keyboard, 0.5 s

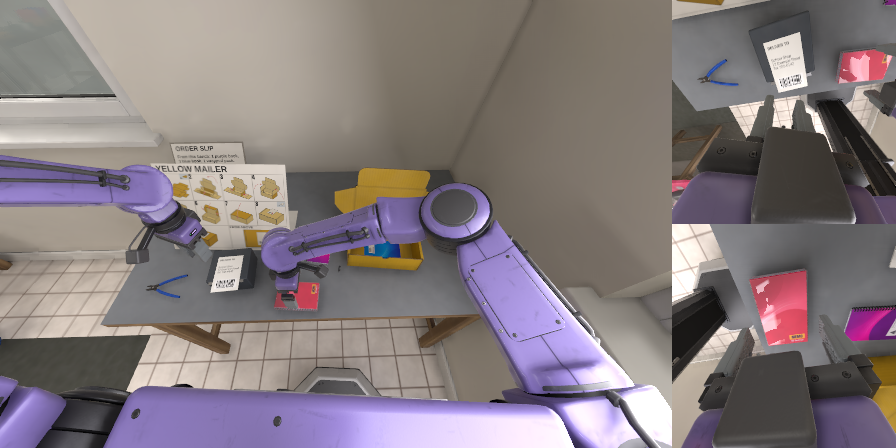R -119 620 257, 0 100 0, 0 0 100, 94. L -335 475 285, 0 100 0, 94 0 -33, 29. Base. Camera 696, 0 79 62, 100 0 0

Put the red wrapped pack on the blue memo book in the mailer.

R> f48 w2 e2
